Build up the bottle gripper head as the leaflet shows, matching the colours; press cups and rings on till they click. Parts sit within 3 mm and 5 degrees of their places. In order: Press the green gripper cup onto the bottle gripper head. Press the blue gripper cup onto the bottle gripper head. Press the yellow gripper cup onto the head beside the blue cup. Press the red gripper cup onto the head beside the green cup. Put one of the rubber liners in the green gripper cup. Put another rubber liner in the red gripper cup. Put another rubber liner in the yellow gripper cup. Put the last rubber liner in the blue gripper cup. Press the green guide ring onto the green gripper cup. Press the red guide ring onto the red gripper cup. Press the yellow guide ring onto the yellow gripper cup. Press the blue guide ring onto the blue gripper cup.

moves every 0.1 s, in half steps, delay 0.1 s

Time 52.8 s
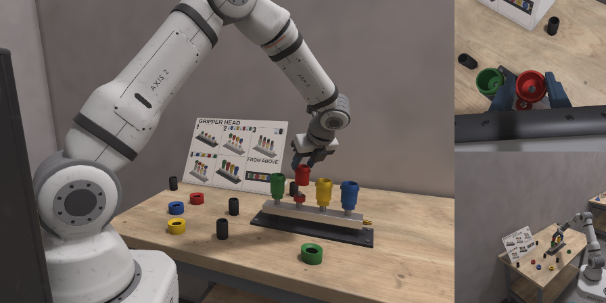C513 R553564468485575564597500523041e498463393

hold
hold
R491502483
R483506466
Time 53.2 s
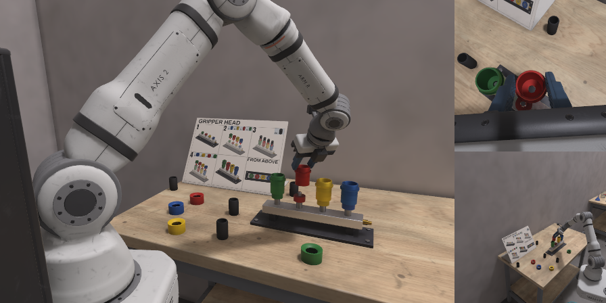C513 R553564468485575564597500523041e498463393

R482508464
R486508473
R494508487
R497510493
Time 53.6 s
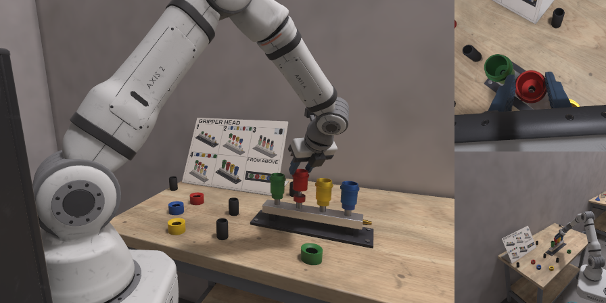C513 R550566461485575564597500523041e496461390

R499518497
R500526500
R500526500
R500522500
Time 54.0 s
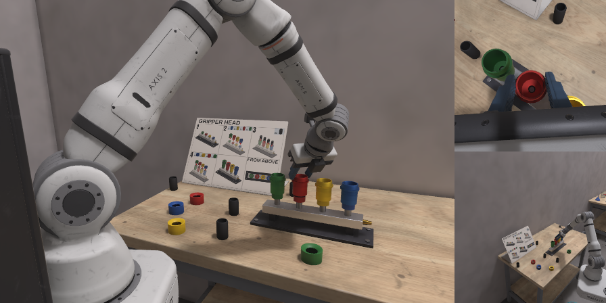C513 R550570461485575564597500523041e498462390

R500518500
R500522500497500501500
R500524500
R500520500
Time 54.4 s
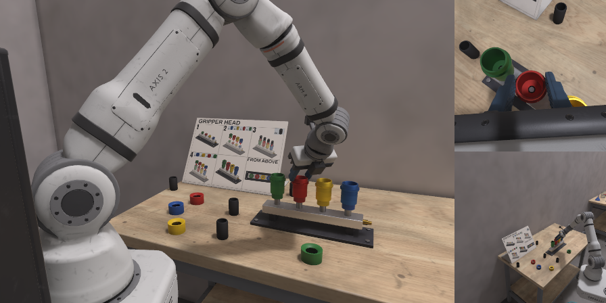C513 R550570461485574565597500523041e499463391

R500506500
R500494500
R500492500
R500490500
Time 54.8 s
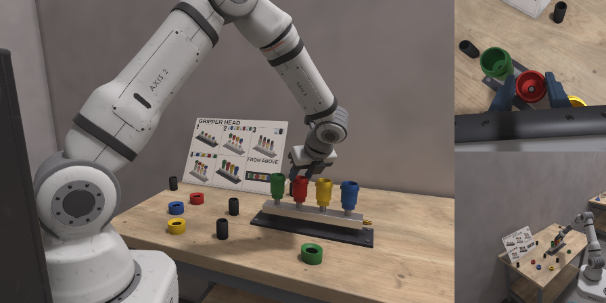C513 R550570461485575564597500523041e498463391

hold
hold
R500490500500500500510
hold
hold
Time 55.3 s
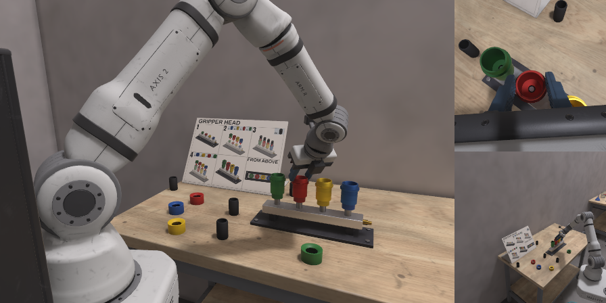C513 R550570461485576563597500523041e498463391

R499500497
hold
hold
hold
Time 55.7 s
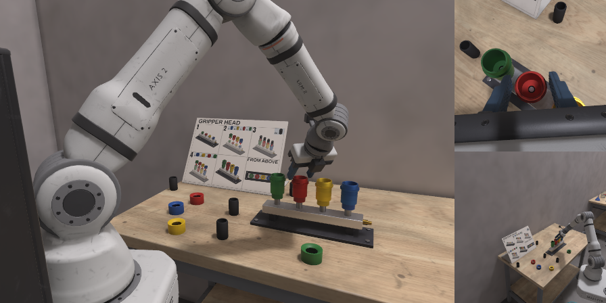C513 R550569461485576563597500523051e498462391

R500474500
R496450502
R476442509500504500500
R452456518500508500495
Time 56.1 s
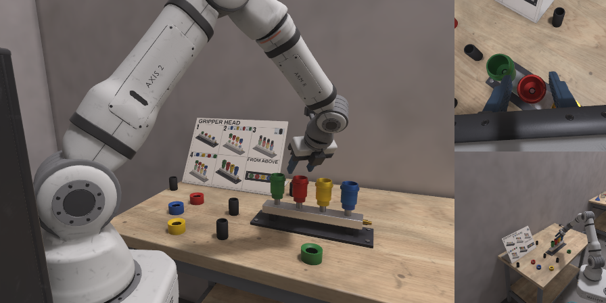C513 R549563461485576564597500523051e496460389

R426476530498514499500
R407492538498516499500
R398506542497518501500
R398514542497518501500
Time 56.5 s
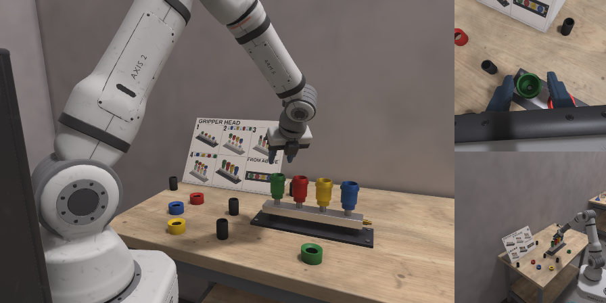C513 R534559467492576564599500513046e484453389

R401526541496516500500
R403538537496514500500
R412556534497514501500
R424572529499512502500
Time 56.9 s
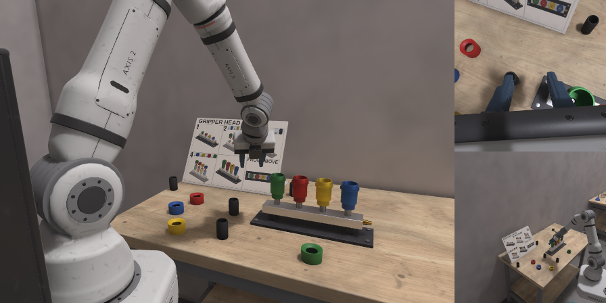C513 R514565475499578562600500502046e473450392

R443588522499508502500
R460596516498506499500
R477590507
R488572504500502500500
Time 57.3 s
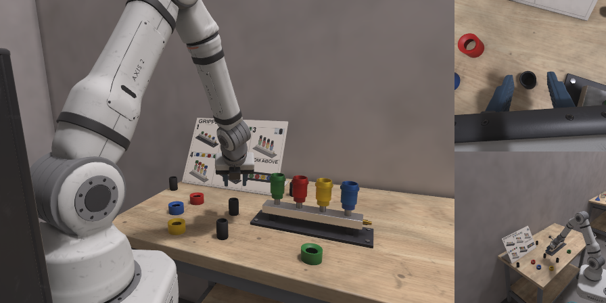C513 R503583479503579561600500496046e473455403

R497540501
hold
hold
hold
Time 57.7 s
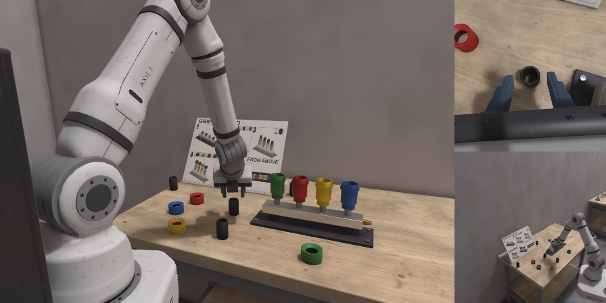C513 R503590480503579561600500495046e477460410

R500500500
hold
hold
R501510514
R501520526
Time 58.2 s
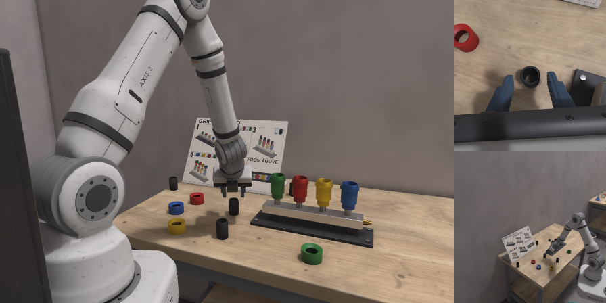C513 R502590480503579561600500495046e477460410

R500530528
R499528518
R499518506
hold
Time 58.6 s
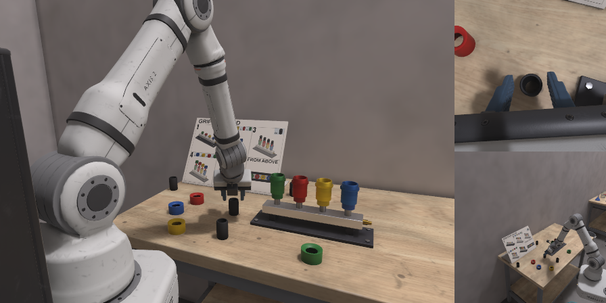C513 R502595484503579561600500495046e478464415

hold
R501500498500500500475
hold
R500500500
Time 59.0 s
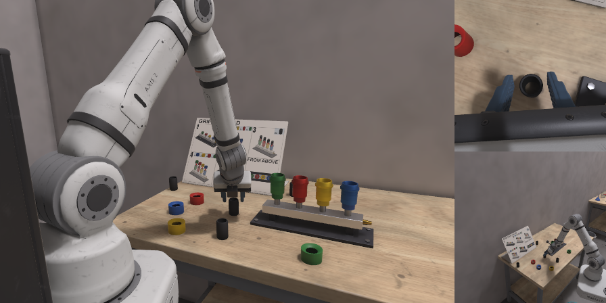C513 R503596484503579561600500495046e479465415

hold
hold
hold
hold
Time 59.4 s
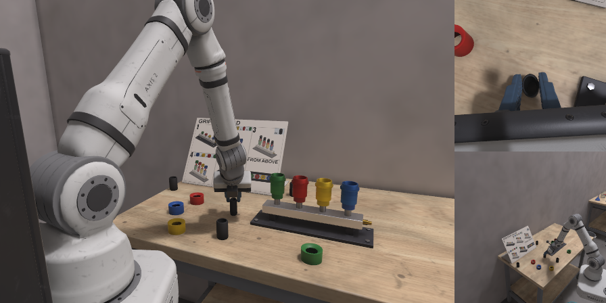C513 R502596484503579561600500495023e479465415

hold
R503474499
R504446498
R509418496
R515406490500498500500
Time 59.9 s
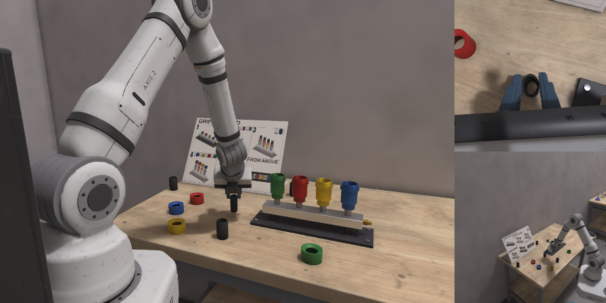C513 R503591484503579561600500496023e477462412

R528402489
R538406483500496500500
R549414476500494500500
R560422470500494500500
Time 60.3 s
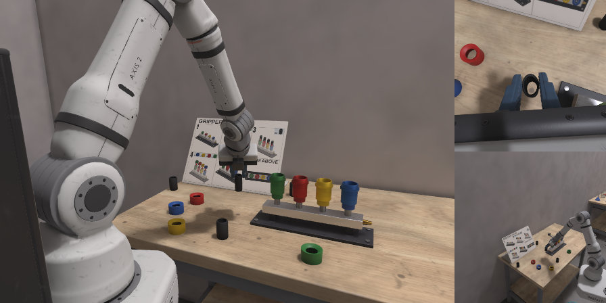C513 R508572482502579562600500497023e472453400

R570434465500492500500
R576444462500492500500
R582454460500490500500
R579464461498492499500
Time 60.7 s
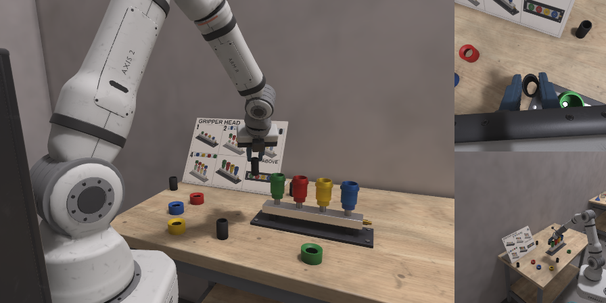C513 R521558475498579562600500502023e473449391

R563484468498492499500
R545502480500494500500
R522508490
hold
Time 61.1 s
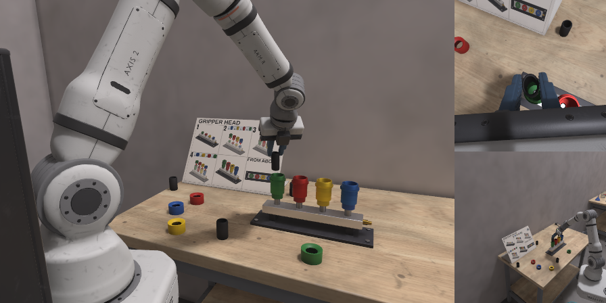C513 R534554469495579561600500508023e479451388

hold
hold
hold
R500508500
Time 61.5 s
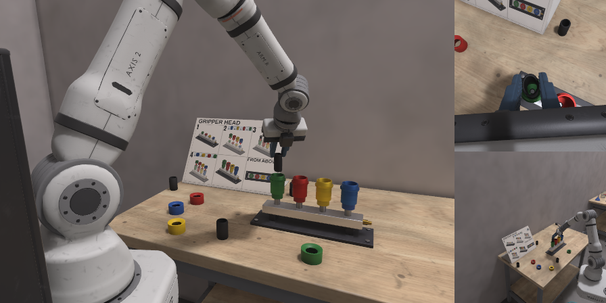C513 R535555469495579561600500508023e479451388

R498516499
R500528500
R500534500
R500542500
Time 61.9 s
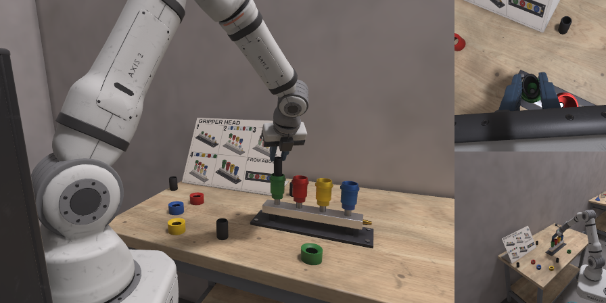C513 R535558469495579561600500508023e481452389

R500544500
R500540500
R498530499
hold
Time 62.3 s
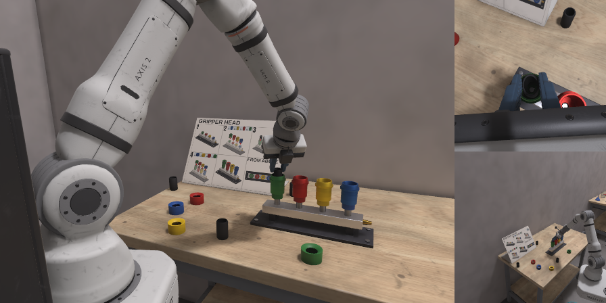C513 R535567469495579561600500508023e485455392

R500506500
hold
hold
R500500500500500500517
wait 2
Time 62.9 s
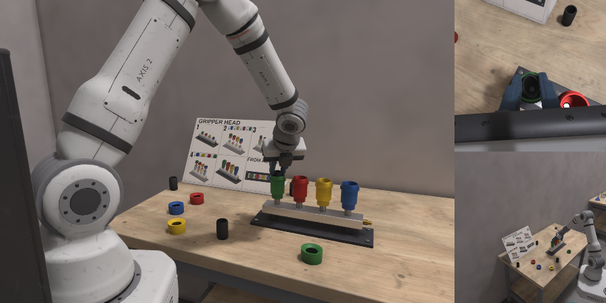C513 R535568469495579561600500508023e485456393

hold
hold
hold
hold
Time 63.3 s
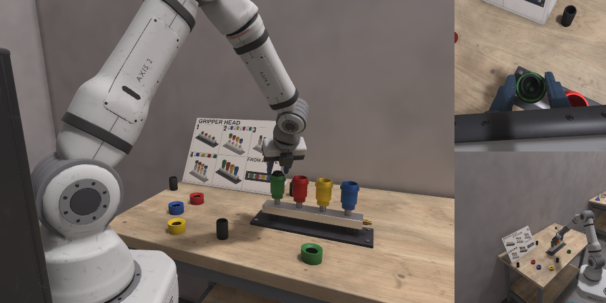C513 R535568469495579562600500508040e485456393

hold
R505482510500502500500
R513470524500504500500
R526476550503508499500
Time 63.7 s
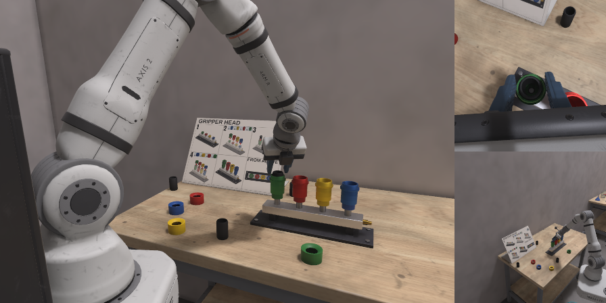C513 R536566470495579562600500507040e485456393

R536498573503512499506
R545520588504514500500
R546530591504516500500
R547538589504516500500
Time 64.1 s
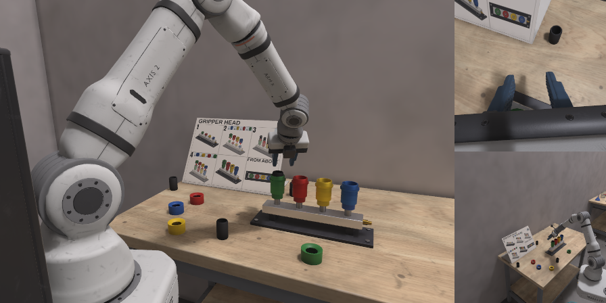C513 R543567484500578563600500499046e488460399

R546542591504516500500
R547548589505516499500
R545550585504518498500
R542554581504516498500
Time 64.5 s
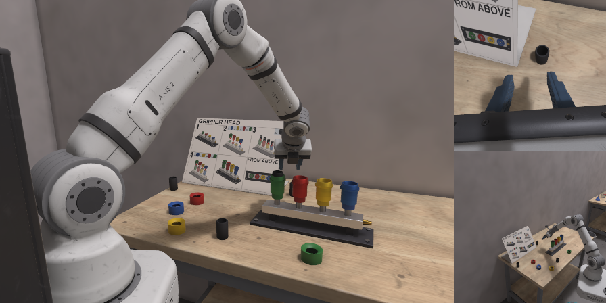C513 R552576502507576565599500489046e494472411

R538558576505514499500
R531560558503512499500
R521552536503508499500
R510530518
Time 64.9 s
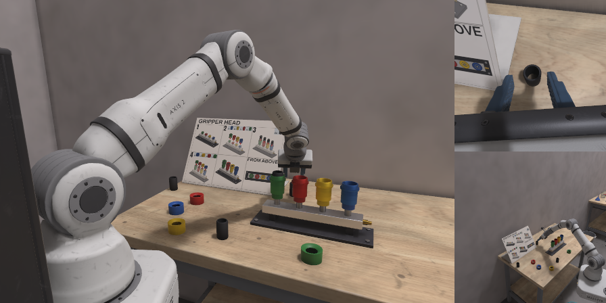C513 R559587516513575565598500479046e499487422

hold
hold
hold
R501500498
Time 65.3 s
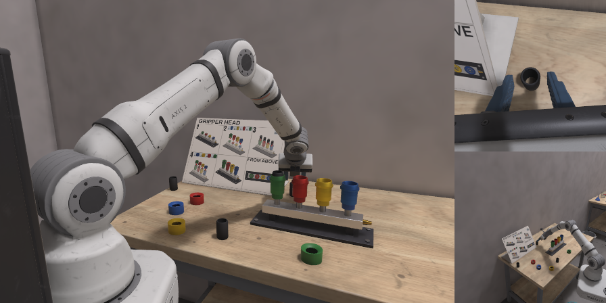C513 R560590517514574565598500479046e500491424

R501506505
R503516518
R503526525
R502530520
R500524512
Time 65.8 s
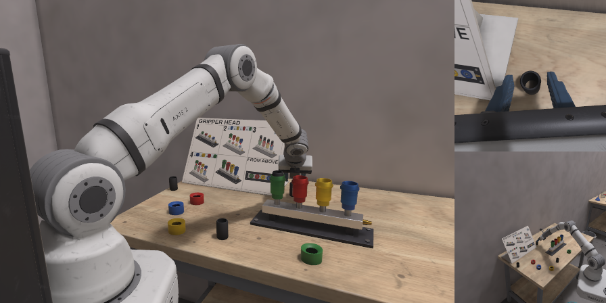C513 R560593520514575565598500479046e501494426

R500512504
hold
hold
R500498500500502500475
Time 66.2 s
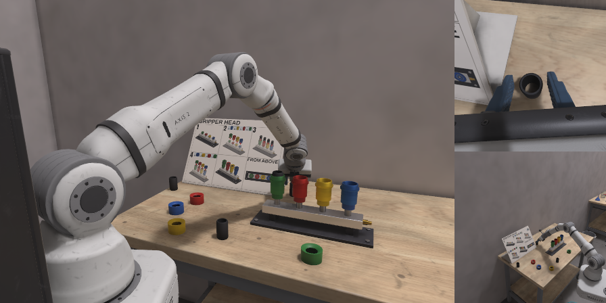C513 R560596522514574565598500479046e502497427

hold
R500500500500500500500
hold
hold
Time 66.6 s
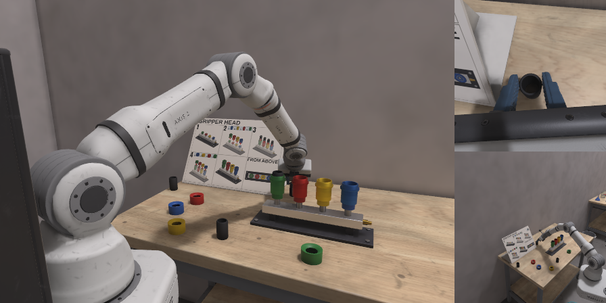C513 R560596522514574565598500478029e502497427

hold
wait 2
R498476487500498500500
R495450474500496500500
R490426450500492500500
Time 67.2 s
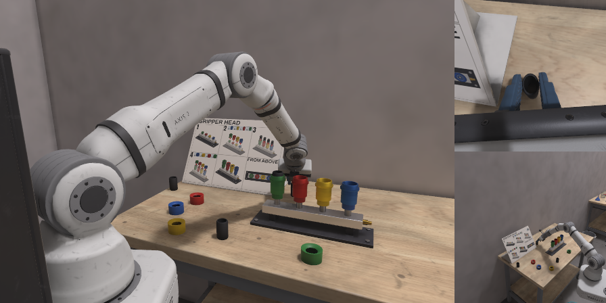C513 R560595521514574565598500479023e502496427

R487426432498490499500
R488428418500488500500
R486430415500486500500
R483432411500486500500
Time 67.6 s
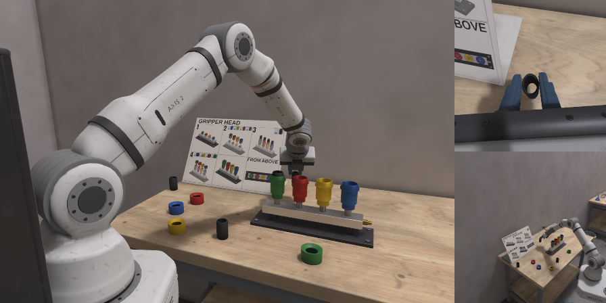C513 R558581509510574566599500485023e499481417

R483436411498486499500
R484438409499486502500
R486438407499486502500
R484440406499486502500
